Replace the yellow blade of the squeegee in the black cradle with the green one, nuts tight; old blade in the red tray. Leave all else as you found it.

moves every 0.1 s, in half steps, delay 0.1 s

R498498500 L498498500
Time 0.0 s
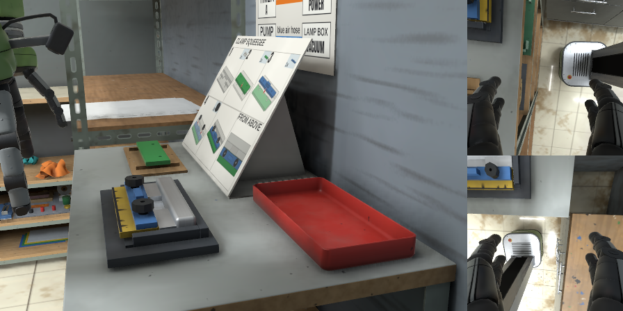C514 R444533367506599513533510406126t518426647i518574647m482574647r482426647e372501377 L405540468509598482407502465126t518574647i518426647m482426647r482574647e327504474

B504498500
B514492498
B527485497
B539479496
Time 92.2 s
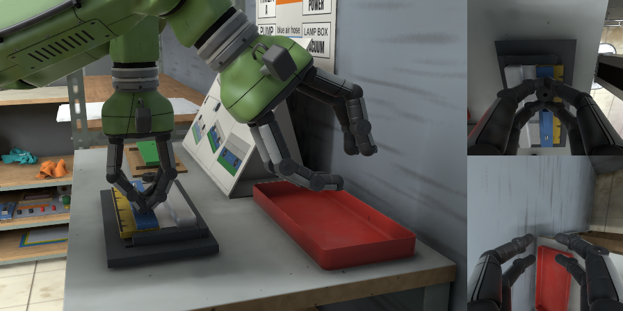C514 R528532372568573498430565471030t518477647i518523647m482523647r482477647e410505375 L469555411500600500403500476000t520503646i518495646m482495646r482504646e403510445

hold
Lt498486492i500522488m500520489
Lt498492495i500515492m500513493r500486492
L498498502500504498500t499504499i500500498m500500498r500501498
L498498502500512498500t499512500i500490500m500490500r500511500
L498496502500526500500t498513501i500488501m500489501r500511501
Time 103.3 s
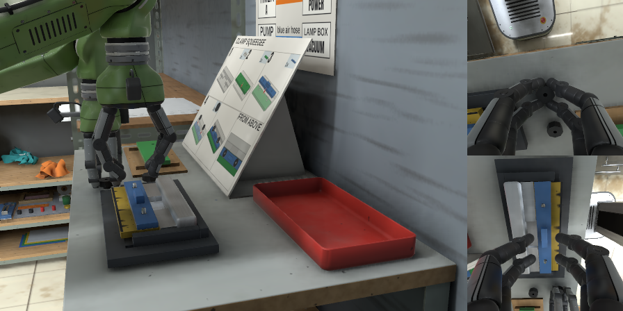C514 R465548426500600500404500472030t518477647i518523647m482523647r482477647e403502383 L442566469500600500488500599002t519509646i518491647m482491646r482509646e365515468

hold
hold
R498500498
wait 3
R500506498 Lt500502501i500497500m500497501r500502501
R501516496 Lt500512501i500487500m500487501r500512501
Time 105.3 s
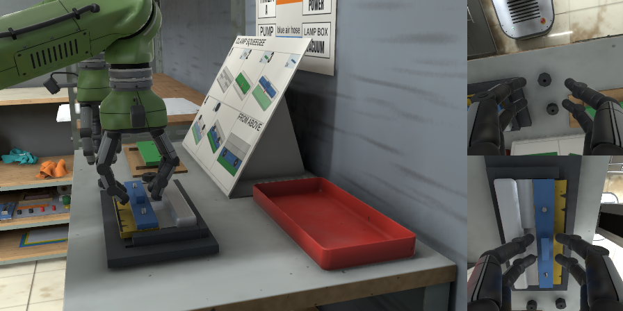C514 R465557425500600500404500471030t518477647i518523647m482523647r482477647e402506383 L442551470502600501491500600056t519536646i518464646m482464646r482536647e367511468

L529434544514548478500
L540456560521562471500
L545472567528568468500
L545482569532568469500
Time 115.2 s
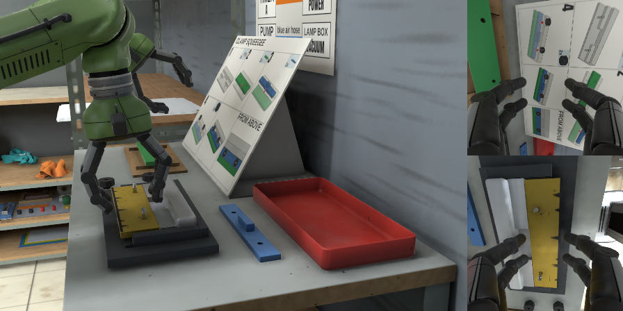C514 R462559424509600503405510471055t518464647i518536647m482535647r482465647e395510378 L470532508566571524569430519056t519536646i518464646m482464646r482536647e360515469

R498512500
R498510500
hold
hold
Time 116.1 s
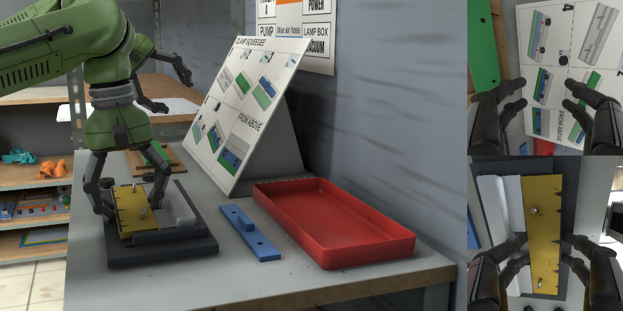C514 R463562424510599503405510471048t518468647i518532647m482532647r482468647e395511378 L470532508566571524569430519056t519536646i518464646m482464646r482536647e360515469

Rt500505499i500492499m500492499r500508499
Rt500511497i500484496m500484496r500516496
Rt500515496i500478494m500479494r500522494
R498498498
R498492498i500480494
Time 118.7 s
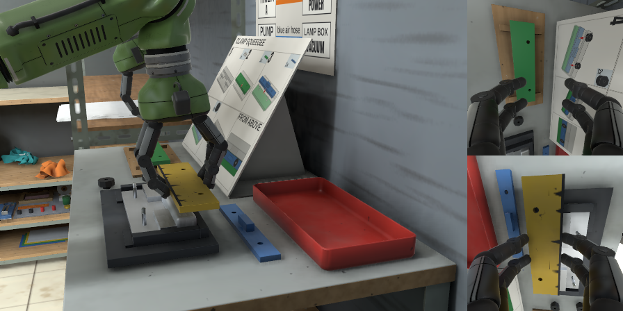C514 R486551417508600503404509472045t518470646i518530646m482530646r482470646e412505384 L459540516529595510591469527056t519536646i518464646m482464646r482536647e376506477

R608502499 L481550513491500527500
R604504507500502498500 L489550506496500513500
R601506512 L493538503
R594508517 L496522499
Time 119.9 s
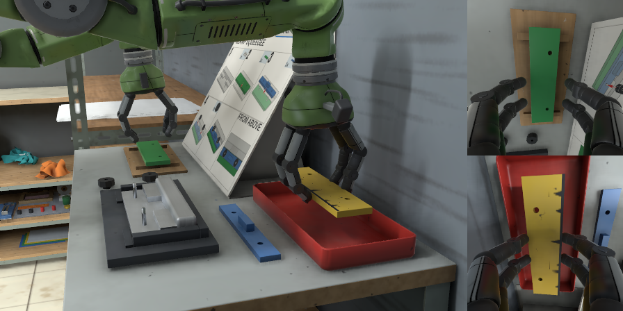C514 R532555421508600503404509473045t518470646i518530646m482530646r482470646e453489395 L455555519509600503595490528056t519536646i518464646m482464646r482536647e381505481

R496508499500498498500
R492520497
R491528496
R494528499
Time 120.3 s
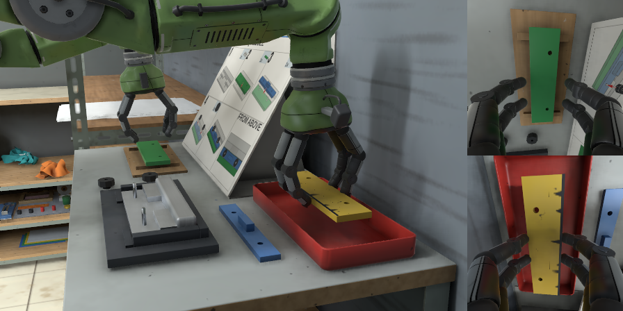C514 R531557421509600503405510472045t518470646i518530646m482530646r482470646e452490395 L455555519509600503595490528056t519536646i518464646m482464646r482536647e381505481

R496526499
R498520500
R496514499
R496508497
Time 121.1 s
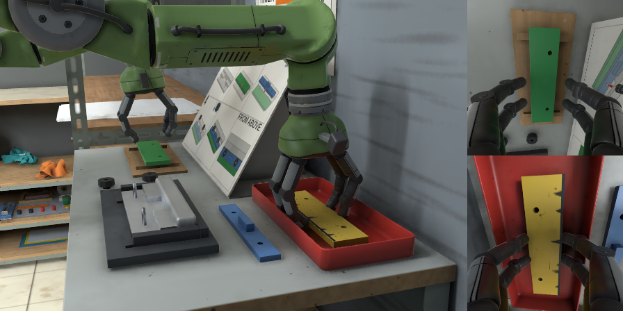C514 R531565421509600503404510472045t518470646i518530646m482530646r482470646e452493395 L455555519509600503595490528056t519536646i518464646m482464646r482536647e381505481

Rt500501500i500499500m500499500r500501500 L496516499500502500500
Rt500499500i500501500m500501500r500499500 L496522499
Rt500499500i500501500m500501500r500499500 L498528500
R496488499t500498500i500502500m500502500r500498500 L498526498
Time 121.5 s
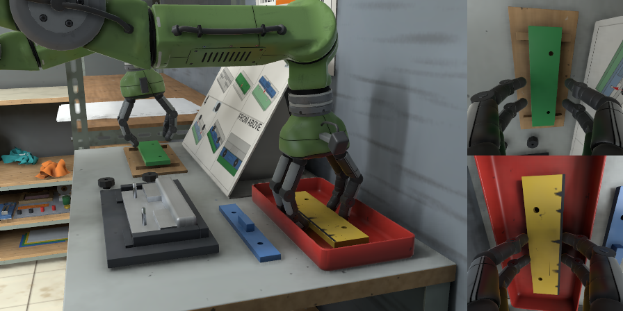C514 R531565421509600503405510471048t518468647i518532647m482532647r482468647e452492395 L454558519509600503596490528056t519536646i518464646m482464646r482536647e381507481

R496480499t500497500i500502500m500503500r500498500 L496520497
R496470499i500503500r500497500 L496512499500500500500
R498462498 L496510499
R496450497
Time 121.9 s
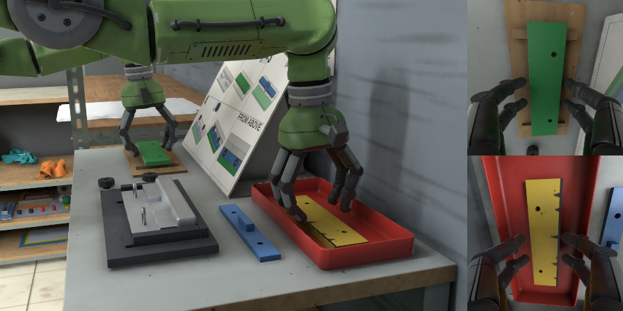C514 R531561421509600503405510471053t518465647i518534647m482534647r482466647e451492395 L454563519509600503596491528056t519536646i518464646m482464646r482536647e381508481

R495440495500500498500m500501500
R487428483499500494500
R475426467500502488500 L498498500
R461436448500502478500
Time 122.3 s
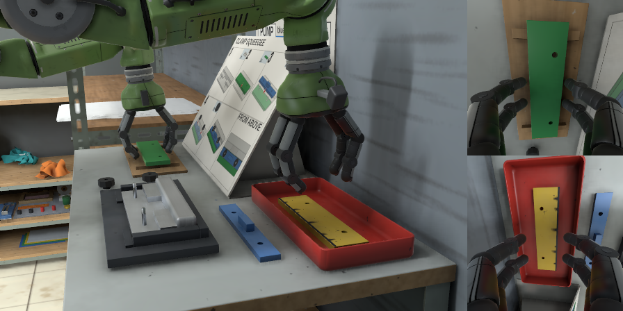C514 R530548419512599503405513471055t518465647i518535647m482535646r482465647e448491393 L454564519509600503596491528056t519536646i518464646m482464646r482536647e381509481

R448452430499500469500e402546458 Le504502503
R441468418500500464500
R440478416500500464500
R443484419500500465500
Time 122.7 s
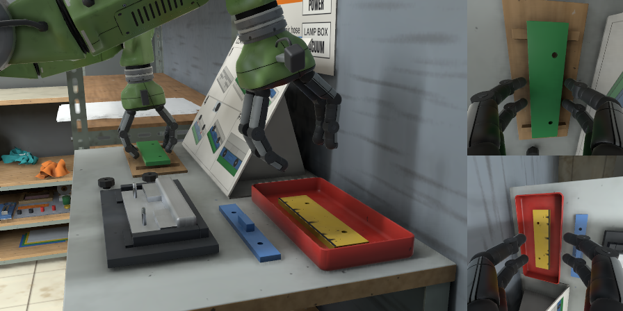C514 R521537405534594504410534472055t518465647i518535647m482535646r482465647e427501384 L454563519509600503596491528056t519536646i518464646m482464646r482536647e381509481

R449486424500502467500
R456490437499502471500
R464492451500500478500
R476494465501500484500
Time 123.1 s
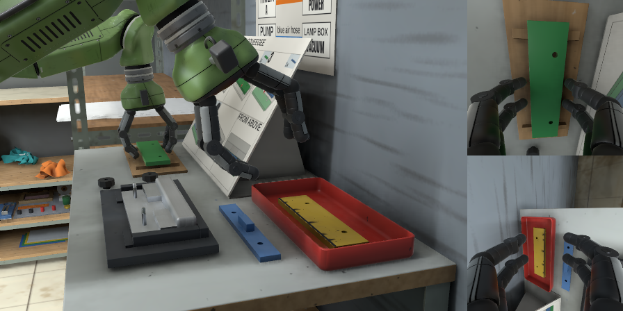C514 R510533389556582505421555473055t518465647i518535647m482535646r482465647e404510377 L454563519509600503596491528056t519536646i518464646m482464646r482536647e381509481

R485496479500502490500
R492498490
hold
hold
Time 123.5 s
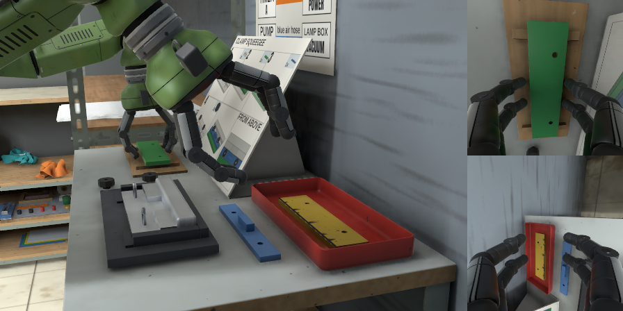C514 R507532384563577504426562473055t518465647i518535647m482535646r482465647e396512376 L454564519509600503596491528056t519536646i518464646m482464646r482536647e381509481

L500500498t500497500i500503500m500503500r500497500
L500502498t500495500i500505500m500505500r500495500
Lr500495500
Lt500495500i500505500m500505500r500495500
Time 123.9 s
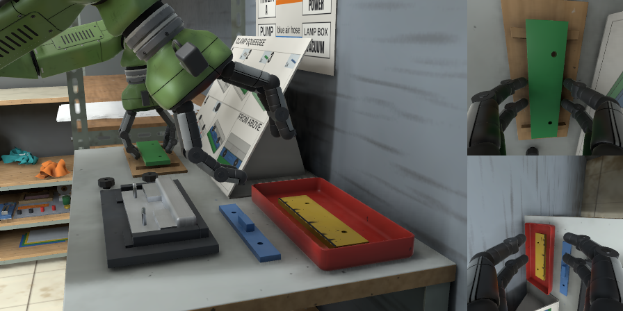C514 R507532384563577504426562473055t518465647i518535647m482535646r482465647e396512376 L455564519509600503596491528051t519534646i518466646m482466646r482534647e381509481

Lt499500500i500500501m500505500r500499500
Lt500495499i500507499m500507499r500493499
Lt500490497i500515496m500514496r500485496
L500498500t500485496i500522494m500520494r500478494
L500490500i500520494
L498480500
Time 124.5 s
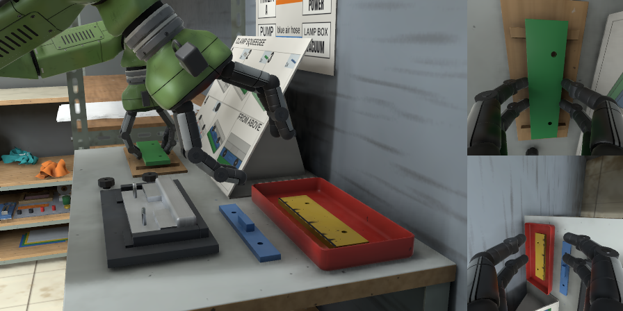C514 R507532384563578504426562473055t518465647i518535647m482535646r482465647e396512376 L455564519509600503596491528045t518531646i518470646m482470646r482531646e381509481

L498468500
L498458498
L498450489
L500444480
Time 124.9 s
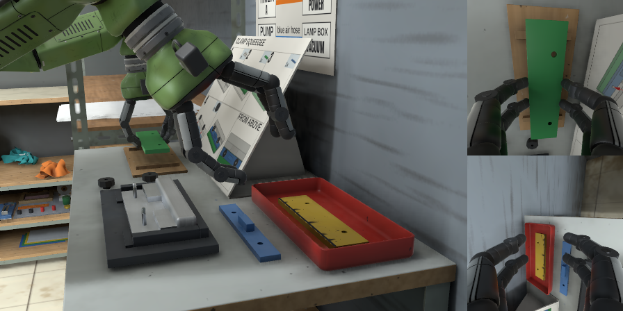C514 R507532384563578504426562473055t518465647i518535647m482535646r482465647e396512376 L455557518509600503596490528045t518530646i518470646m482470646r482530646e382507481

L502446454
L503456425
L505474405
L506490397
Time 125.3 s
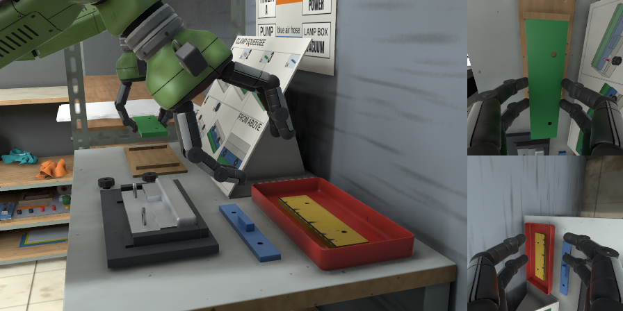C514 R507532384563578504426562473055t518465647i518535647m482535646r482465647e396512376 L456546506510599503596490528045t518530646i518470646m482470646r482530646e381504478

L505498395
L505498395
L504500397
L504498397
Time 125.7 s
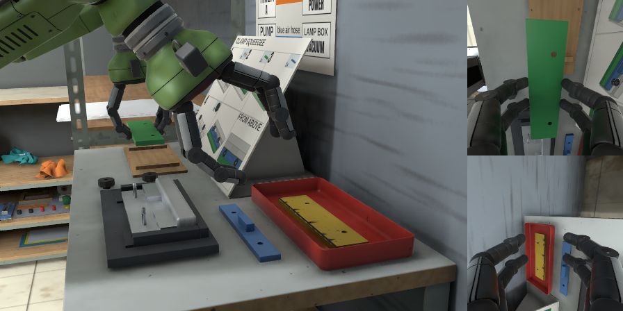C514 R507532384563578504426562473055t518465647i518535647m482535646r482465647e396512376 L457546483509600504596490528045t518530646i518470646m482470646r482530646e378505472

L505498395
L505500395
L504498397
L504498397496498499500
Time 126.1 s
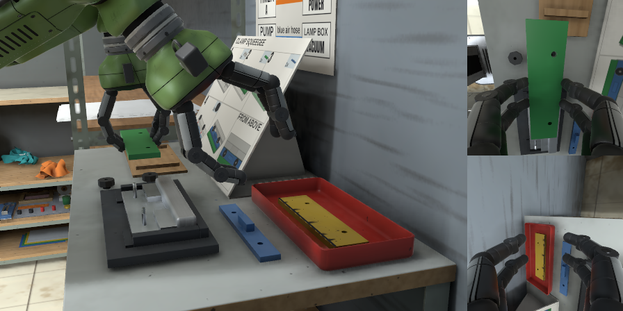C514 R507532384563578504426562473055t518465647i518535647m482535646r482465647e396512376 L459546460509600504596490528045t518530646i518470646m482470646r482530646e379506467

L504498397
L504500397
L504504401
L502510409
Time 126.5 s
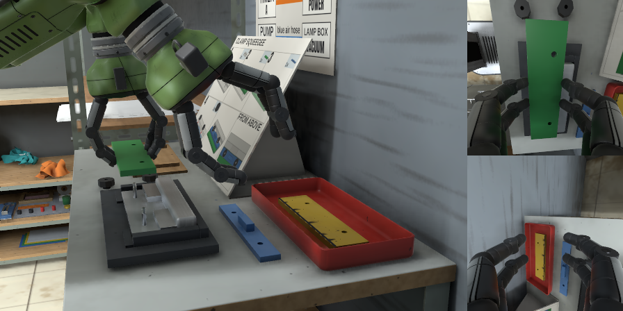C514 R507532384563578504426562473055t518465647i518535647m482535646r482465647e396512376 L460546437509600503595491529045t518530646i518470646m482470646r482530646e384506460

L502520433
L501530460
L499528482498500500500
L498520498
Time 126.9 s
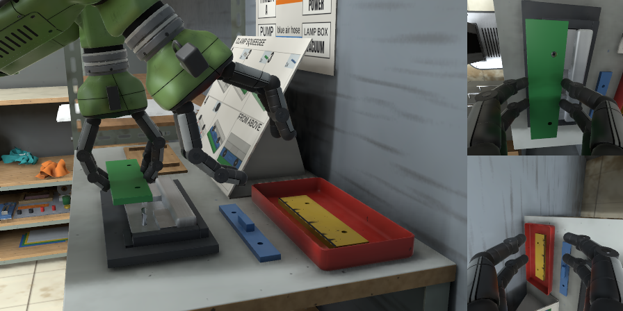C514 R507532383563578504426562473055t518465647i518535647m482535646r482465647e396512376 L461552424509600503595491529045t518530646i518470646m482470646r482530646e388507454

L497510504
hold
hold
hold
hold
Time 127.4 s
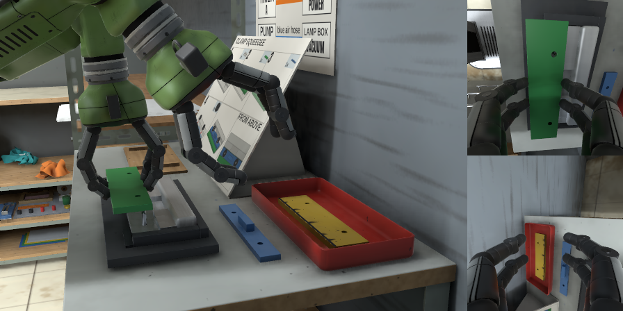C514 R507532384563578504426562473055t518465647i518535647m482535646r482465647e396512376 L461554424509600502595491529045t518530646i518470646m482470646r482530646e387508455

hold
L499498504
hold
hold
hold
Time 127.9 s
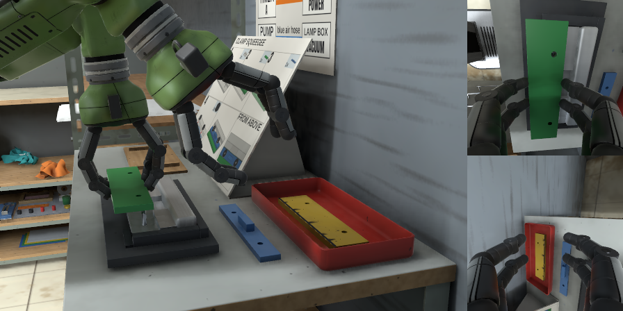C514 R507532384563578504426562473055t518465647i518535647m482535646r482465647e396512376 L461554424509600502595491529045t518530646i518470646m482470646r482530646e387508455

L498500502
L500504502
L504506503
L504508503
L502508502500502498500
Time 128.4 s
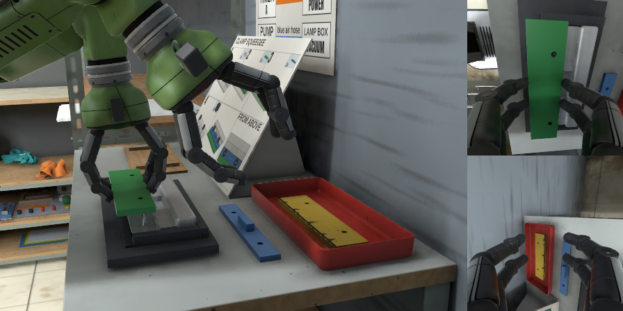C514 R507532384563578504426562473055t518465647i518535647m482535646r482465647e396512376 L462555425509600502595491529045t518530646i518470646m482470646r482530646e388509455

L500508500
L498508500
L498510502
L498510502
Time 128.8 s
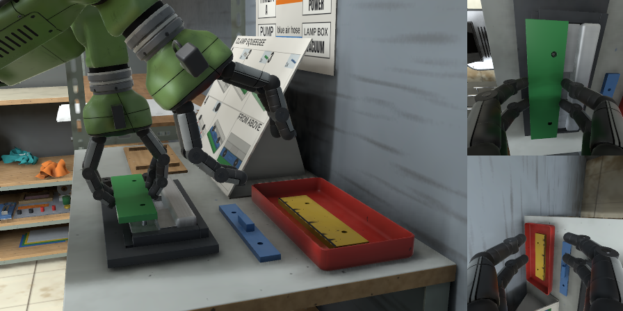C514 R507532384563578504426562473055t518465647i518535647m482535646r482465647e396512376 L462557425510600502596490528045t518530646i518470646m482470646r482530646e388509455

L498508502
L498508502
L496510501
L496510501
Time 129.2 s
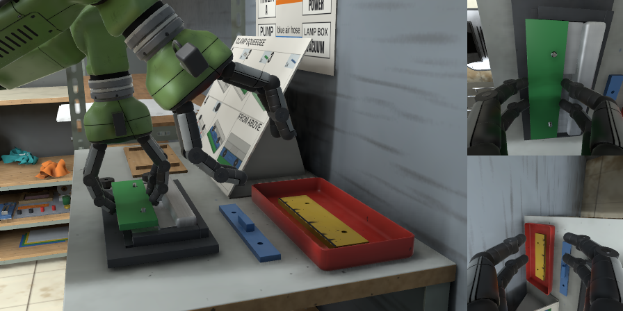C514 R507532384563578504426562473055t518465647i518535647m482535646r482465647e396512376 L462560425510600502596490528045t518530646i518470646m482470646r482530646e387510455

L498510500
L498508500
hold
hold
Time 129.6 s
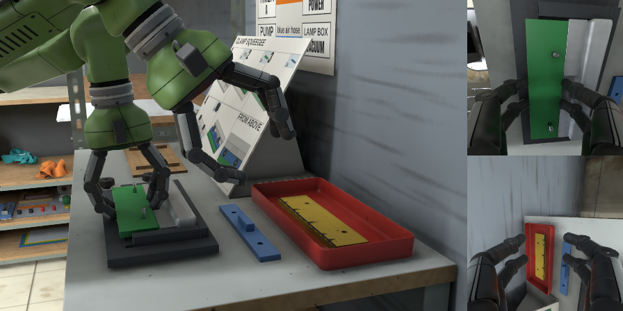C514 R507532384563578504426562473055t518465647i518535647m482535646r482465647e396512376 L462562425510600502596490528045t518531646i518470646m482470646r482531646e387511455

Rt500501500i500499500r500501500 Lt501487497i499519495m499518495r499481495
Rt500506500i500494500m500494500r500506500 L498500502t500494499i499509498m499509498r499491498
Rt500512500i500488500m500488500r500512500 L498500502500498500500t499500500i500500501m500500501r500500501
Rt500502500i500498500m500498500r500502500 Lt500501500i500499500m500499500r500501500
Rt500505499i500492499m500492499r500508499 L498498502t500502500i500499500m500499500r500501500
Rt500503500i500497500m500498500r500502500 L498492502t500502500i500498500m500498500r500502500
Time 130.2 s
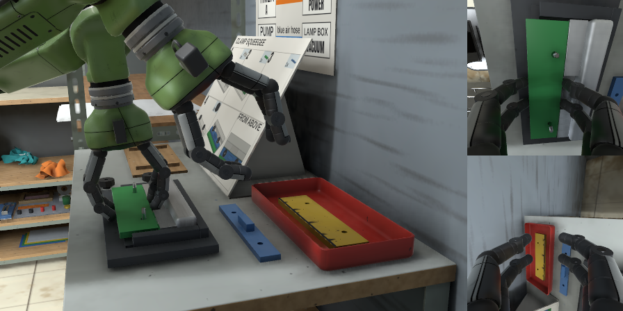C514 R507532384563578504426562473039t518473647i518528647m482528647r482472647e396512376 L462562425510600502595490528048t518532646i518468647m482468647r482532647e387511455

R497498504t500505500i500495500m500495500r500505500 L498482502t500502500i500497500m500498500r500503500
R496500509499498504500t500503499i500495499m500495499r500505499 L498470502
R497504518500498512500t500508497i500487496m500487496r500513496 L498462502t500501500m500498500
R498508534498500522500t500502500i500498500m500498500r500502500 L498450502t500501500
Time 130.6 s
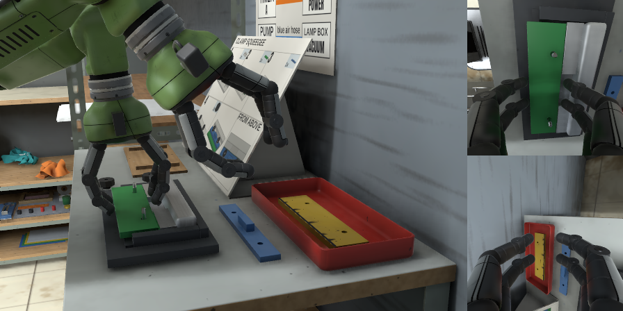C514 R507532384562578505425561473031t518477646i518523646m482524646r482476646e396512376 L462558425510600502595490529053t518534646i518466647m482466647r482535647e387510455

R499512553497500530500t500505500i500493499m500494499r500506499 L499440506i500499500
R499516565497500538500t500496502i500506502m500506502r500494502 L500430522503500496500m500499500
R497518573498500544500 L498428542505500493500
R496518577498500546500 L498442567508500491500
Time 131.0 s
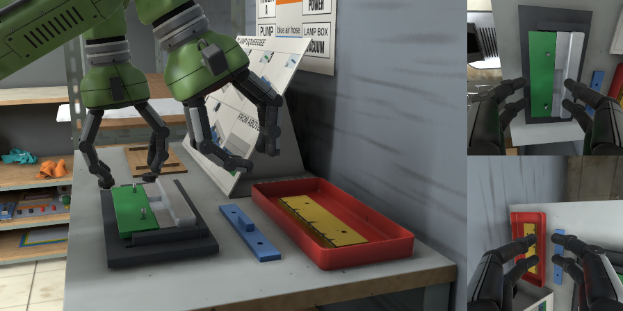C514 R506536395543590503414542472020t518481646i518517645m482518645r482482645e408507379 L462546427511599503595488528054t518535646i518465647m482465646r482535647e388506455

R496524577496500544500 L498464589510500488500
R498538569497500540500 L498480601511500484500
R496554558498500536500 L498490603511500484500
R496558536500500522500i500501500 L498494603511500484500
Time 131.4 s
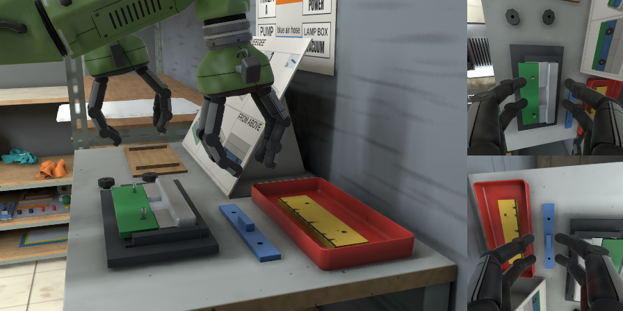C514 R505543411511599500405511471029t518477647i518522646m482523646r482477646e427498387 L463537445521597509594478527054t518535646i518465647m482465646r482535647e382505461

R498554514501500508500 L498496603511500484500
R498540502 L498496601513498482500
R496524499 L496494601513498482500
R496510499 L498494601511500482500
